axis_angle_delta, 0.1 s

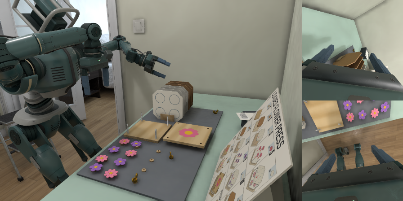R 397 -127 991, 0 0 -100, 0 -100 0, 110. L 488 368 959, 89 22 -40, 45 -53 71, 110. Base. Camera 959 -818 1232, -41 85 -33, 91 42 -4

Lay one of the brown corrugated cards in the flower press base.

right position: 0.0 0.0 0.0
left position: 0.2 -0.9 0.8; rotation: 0.84 -0.25 -0.48 17.8
base: 0.0 0.0 0.0
